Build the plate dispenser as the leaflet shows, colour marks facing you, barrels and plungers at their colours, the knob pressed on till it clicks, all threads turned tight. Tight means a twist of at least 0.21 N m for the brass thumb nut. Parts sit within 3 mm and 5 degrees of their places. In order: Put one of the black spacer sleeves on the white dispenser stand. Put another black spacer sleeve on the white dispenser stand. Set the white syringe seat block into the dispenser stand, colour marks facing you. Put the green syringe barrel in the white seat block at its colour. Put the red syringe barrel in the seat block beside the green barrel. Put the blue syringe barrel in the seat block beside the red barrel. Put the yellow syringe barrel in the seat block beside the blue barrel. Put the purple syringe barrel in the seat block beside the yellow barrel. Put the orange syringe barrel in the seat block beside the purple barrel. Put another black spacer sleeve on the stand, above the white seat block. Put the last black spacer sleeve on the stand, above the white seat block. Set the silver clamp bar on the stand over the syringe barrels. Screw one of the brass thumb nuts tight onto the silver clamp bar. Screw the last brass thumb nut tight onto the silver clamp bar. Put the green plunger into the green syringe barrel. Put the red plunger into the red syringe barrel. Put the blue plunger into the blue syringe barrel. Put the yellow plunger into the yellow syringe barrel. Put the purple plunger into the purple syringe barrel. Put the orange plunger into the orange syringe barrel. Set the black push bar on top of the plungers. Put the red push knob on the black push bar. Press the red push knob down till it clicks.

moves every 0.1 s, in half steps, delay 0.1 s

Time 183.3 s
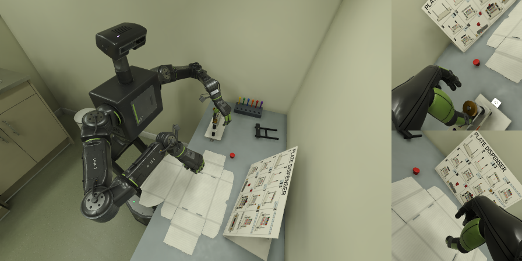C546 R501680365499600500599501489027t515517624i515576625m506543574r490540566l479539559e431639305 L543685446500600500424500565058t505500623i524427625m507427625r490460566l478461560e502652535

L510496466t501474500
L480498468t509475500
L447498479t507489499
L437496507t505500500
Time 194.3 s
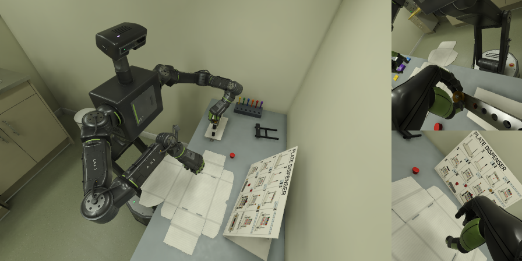C546 R501680364499600500599501489027t515517624i515576625m506543574r490540566l479539559e431639305 L533685452499600499586501552018t514471624i523440625m506436625r490457556l478458551e514655520

Lt497483495i499508498m500509497
Lt499494499i499503499m500503499
Lt500501500i500499500m500499500
Lt500503500i500497500m500497500
Lt499505500i500495500m500495500
Lt500509500i500489500m500490500r500500503l501502502
Lt501506500m500492499r500501504l501503503
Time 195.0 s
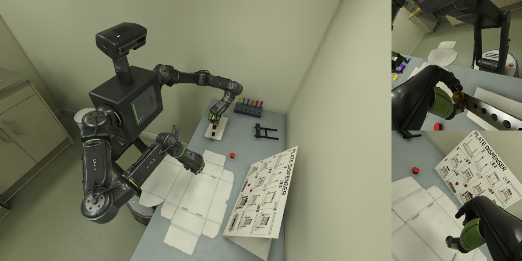C546 R501680364499600500599501489027t515517624i515576625m506543574r490540566l479539559e431639305 L533685452500600499586501551029t514477624i524434625m506431626r490458556l478459551e514655520

Lm500496499r500502507l501502505
Lt501500500r500501504
Lr500500504l500500503
Lr500500502
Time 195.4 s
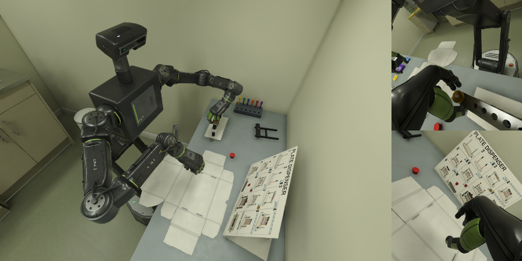C546 R501680364499600500599501489027t515517624i515576625m506543574r490540566l479539559e431639305 L533685452500600499586501551038t515480624i524427625m506426625r490459562l479461556e514655520

Lr500500502l500500502
L499498499500498500500t500499500r500501503l501500503
L500498497500484500500t501494499i500502500m500502500r500501501l501500502
L503498497501472499500t500499500i500499500m500499500r500501502
L501498499500466497500t500494499i500503500m500502500r500500499
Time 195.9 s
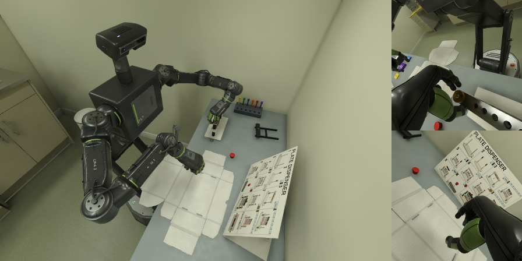C546 R501680364499600500599501489027t515517624i515576625m506543574r490540566l479539559e431639305 L533685452500600500581501558034t515477624i524428625m506427625r490460565l479461559e513655522

L499498499499464499500t500502500i500500501m500500501r500500501
L497498500500466500500i500501500m500501500
L497498500500466500500i500499500
L499498499500466500500t500502501
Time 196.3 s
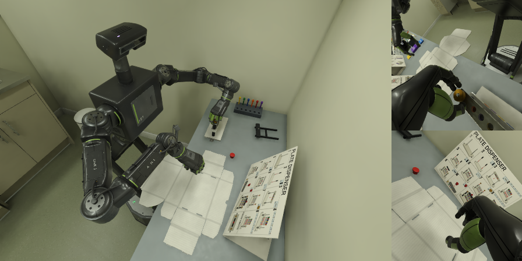C546 R501680364499600500599501489027t515517624i515576625m506543574r490540566l479539559e431639305 L533685452500600500561500580034t515478624i524428625m506428625r490460566l479461559e509653528

L499498499500466500500
L497498500499464499500
L497498500499464499500
L497498500500466500500
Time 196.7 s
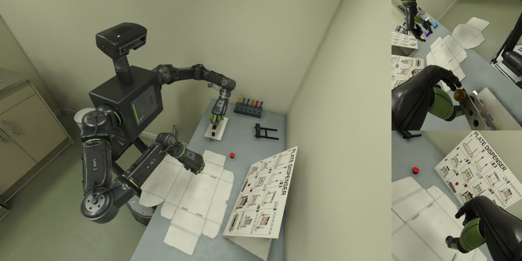C546 R501680364499600500599501489027t515517624i515576625m506543574r490540566l479539559e431639305 L533686452500600500537500593036t515479625i524428625m506428625r490460566l479461559e504649534

L497498500500466500500
L497498500499466499500
L497498500500468500500
L496498499500482500500
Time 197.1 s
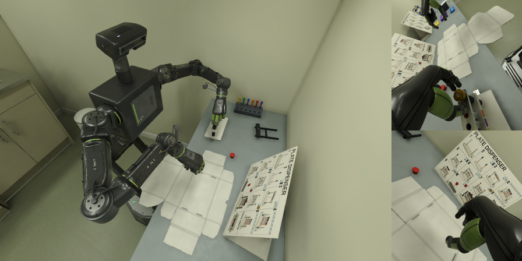C546 R501680364499600500599501489027t515517624i515576625m506543574r490540566l479539559e431639305 L534686452500600499515500599036t515479625i524428625m506428625r490460566l479461559e500644539

L499498499499494499500
L499498499
hold
hold
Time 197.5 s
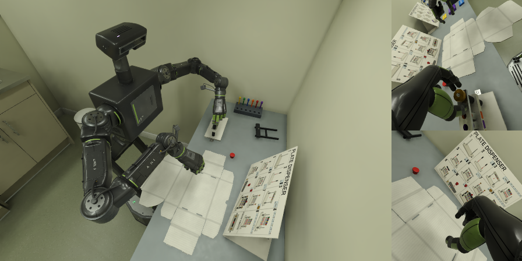C546 R501680364499600500599501489027t515517624i515576625m506543574r490540566l479539559e431639305 L533686452500600499509501600036t515479625i524428625m506428625r490460566l479461559e500643540

hold
L497496500t500494500i500505500m500504500
hold
L499498501t500494500i500505500m500504501
Lt500495500i500505500m500504500
Lt500495500i500505500m500505500
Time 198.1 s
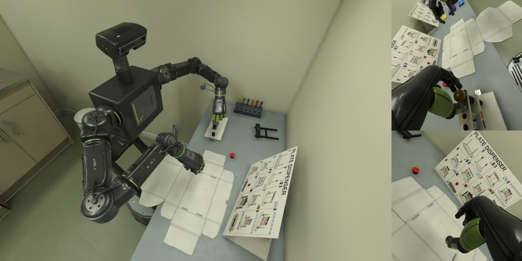C546 R501680364499600500599501489027t515517624i515576625m506543574r490540566l479539559e431639305 L534686452500600499509501600024t515472625i524433625m506432626r490460566l479461559e500643540

Lt500495500i500505500m500505500
Lt500499500i500502500m500501500
Lt501488496i499506498m500505498r500500499l500500499
L497498500t502477491i498511496m500510495r500500497l500500498
Lt503469487i498515494m500514493l501500497
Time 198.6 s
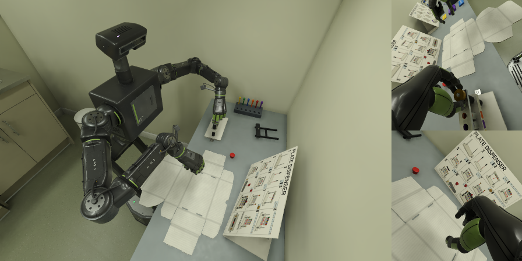C546 R501680364499600500599501489027t515517624i515576625m506543574r490540566l479539559e431639305 L533686452500600499509501600019t515470624i524436625m506435625r490460565l479461559e500643540

Lt503471488m499513494r500500497
Li498515495m499514494r500500497l501499497
hold
Lr500500497l500500498
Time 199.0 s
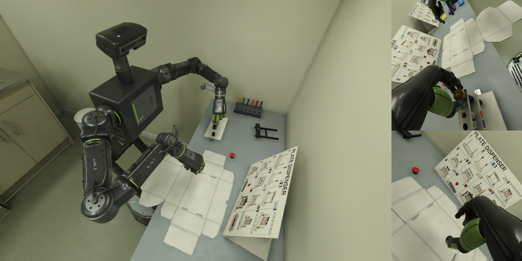C546 R501680364499600500599501489027t515517624i515576625m506543574r490540566l479539559e431639305 L534686452500600499509501600018t516469624i525436625m505436625r490460561l479460555e500643540

L497496497500502500500t502475491i497513496m500512496r500500497l500500498
L497496497500514500500t501480493i497511497m500509497l500500498
L496496499500528500500r500499497l500499498
L497496497500534500500t501477491i498513496m500510495l500499498
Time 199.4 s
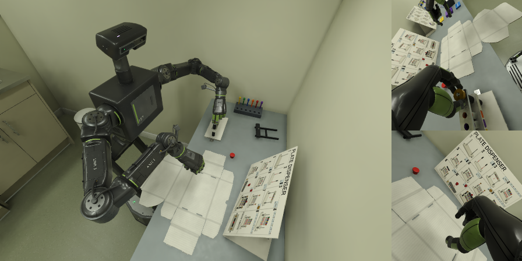C546 R501680364499600500599501489027t515517624i515576625m506543574r490540566l479539559e431639305 L534686452500600499523501597018t517469624i523435626m505436625r490460558l479460552e501645538

L497496497500534500500t500474490i498514495m500512495
L496496499501534499500t499471488i498516494m500512494r500499499l500499499
L496496499503532500500t497471488m500511495l500499499
L496496499501520501500r500499499
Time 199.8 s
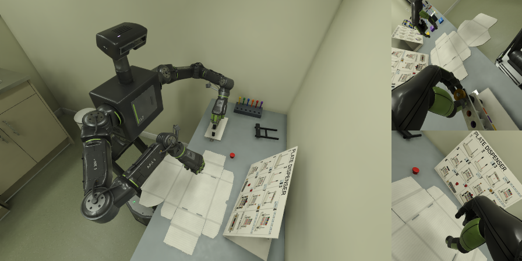C546 R501680364499600500599501489027t515517624i515576625m506543574r490540566l479539559e431639305 L534686452500600500545500589017t521469624i523436625m505438624r490459557l478459551e505651533

L494496500500508500500t494472489r500499499
L494496500
Lt492472488m501509496r499498499
L494496500500502500500
L494496500500510500500
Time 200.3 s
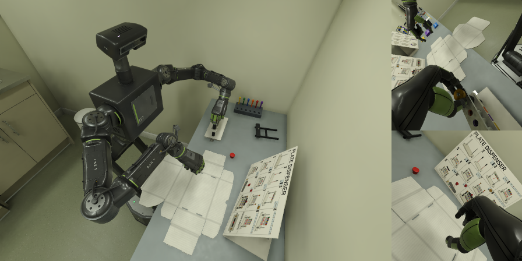C546 R501680364499600500599501489027t515517624i515576625m506543574r490540566l479539559e431639305 L534686452500600499546500589017t521469624i523436625m506438624r490457556l478458551e506651532

L494496500500518500500
L494496500500522500500t490472488i498516495
L494496500500522500500
hold
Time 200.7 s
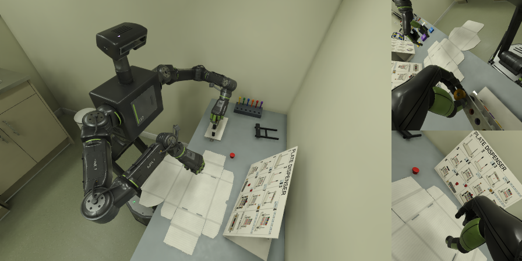C546 R501680364499600500599501489027t515517624i515576625m506543574r490540566l479539559e431639305 L534686452500600499556501583018t520469624i523435626m506438624r490457556l478458551e508653529

L492496500501506501500
L492496500
hold
L492496500500504500500t499473489i498518494
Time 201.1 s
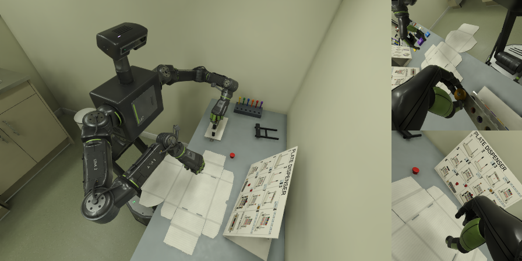C546 R501680364499600500599501489027t515517624i515576625m506543574r490540566l479539559e431639305 L534686452500600499559501581017t513468624i524434626m506438624r490457556l478458551e508653528

L489496501500518500500
L487496502501530501500
L487496502501524501500
hold
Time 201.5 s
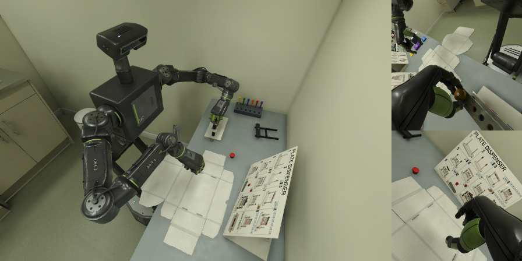C546 R501680364499600500599501489027t515517624i515576625m506543574r490540566l479539559e431639305 L534686451500600499569501573017t514469624i524435626m506439624r490457556l478458551e510654526

hold
L487496502501518501500
L486496504501532501500
L487496502501524501500
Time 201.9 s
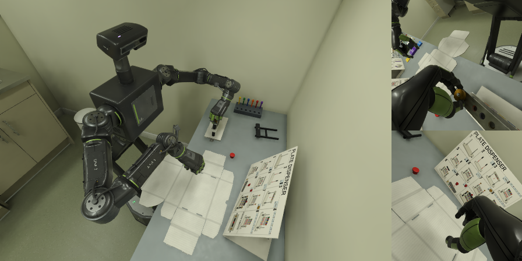C546 R501680364499600500599501489027t515517624i515576625m506543574r490540566l479539559e431639305 L534685452500600499577500564017t515470624i524437625m505438624r490457556l478458551e512655523

hold
hold
Lt497478492i498511496m501506498
Lt499492498i499504499m500502499
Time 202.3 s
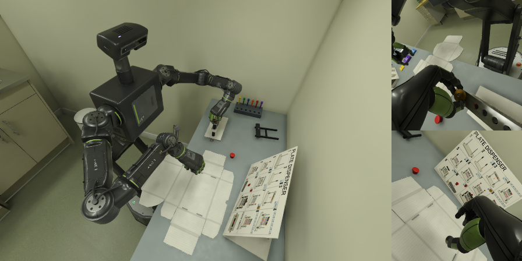C546 R501680364499600500599501489027t515517624i515576625m506543574r490540566l479539559e431639305 L534685451500600499579500562017t516470624i524437625m505438624r490457556l478458551e512656522

Lt500501500i500499500m500499500
L489496503t500503500i500497500m500496500
L492496503t500503499i500494500m500495500
Lt501506499i500491500m501490500r500502504l500501504
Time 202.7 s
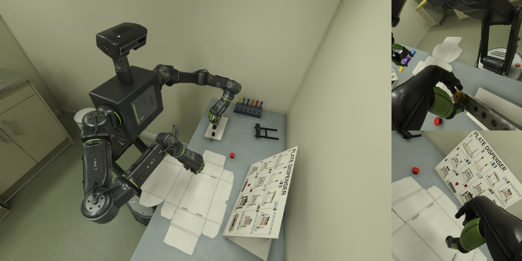C546 R501680364500600500599500489027t515517624i515576625m506543574r490540566l479539559e431639305 L532685452500600499580500560027t515475624i524433625m505434624r490457556l478458551e512656522

Lt500506499m501493501l500501503
Lt500504500r500502507l501502506
L499496499t499501500r500501504l501501503
L497482500r500500502
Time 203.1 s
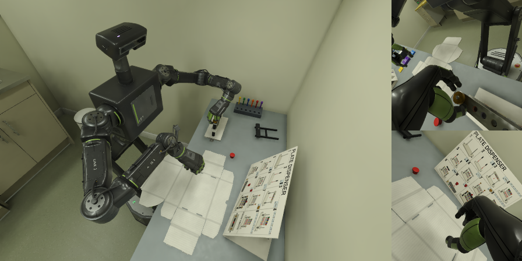C546 R501680364499600500599501489027t515517624i515576625m506543574r490540566l479539559e431639305 L532685452500600500580501560037t515480624i524427625m506428625r490459562l478461556e513656522

L501466501500494500500t500499500r500500502l500500502e506484503
L516462503500480500500
L529464504500468500500r500500502
L538468505500464500500r500500502l501500502
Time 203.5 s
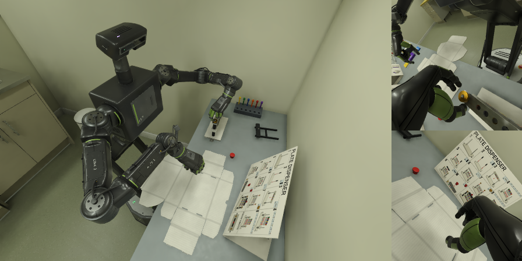C546 R501680364499600500599501489027t515517624i515576625m506543574r490540566l479539559e431639305 L537677453499600500568501573036t515479624i524427625m506428625r490459564l478461558e513652523

L543472506501462499500
L546476506501462499500
L546478506499462499500r500501501
L546480506499464499500
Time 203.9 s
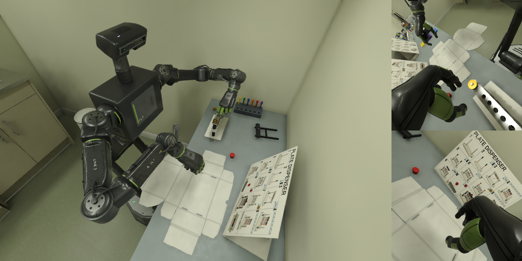C546 R501680364499600500599501489027t515517624i515576625m506543574r490540566l479539559e431639305 L546673454500600500547501588036t515479624i524427625m506428625r490459566l479461559e513649525

L546480506501464499500
L546478506501462499500
L546478506500462500500
L546480506500464500500
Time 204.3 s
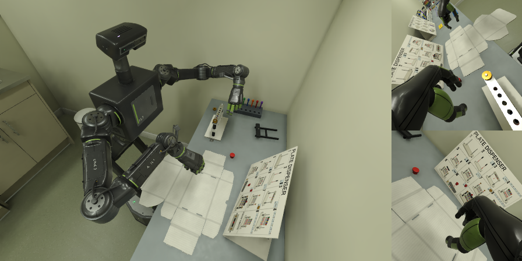C546 R501680364499600500599501489027t515517624i515576625m506543574r490540566l479539559e431639305 L557669456499600500521500598036t515479624i524427625m506428625r490460566l479461559e514647525

L544480505500462497500
L543478506500462497500
L544478508500464500500
L540482504500468500500
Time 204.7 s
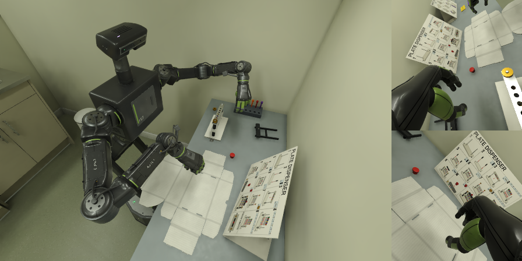C546 R501680364499600500599501489027t515517624i515576625m506543574r490540566l479539559e431639305 L568664457499600499492500600036t515479624i524427625m506428625r490460566l479461559e515646524

L533484503501472499500
L516490503501484499500
hold
hold
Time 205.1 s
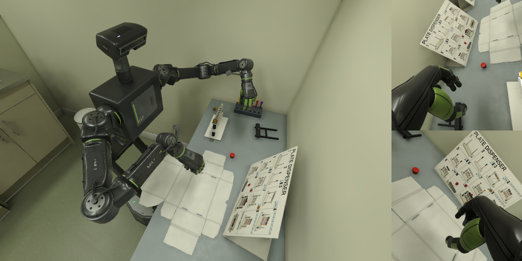C546 R501680364499600500599501489027t515517624i515576625m506543574r490540566l479539559e431639305 L572663458499600500479500598036t515479624i524427625m506428625r490460566l479461559e516645523

hold
hold
hold
L497498497
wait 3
B501500504
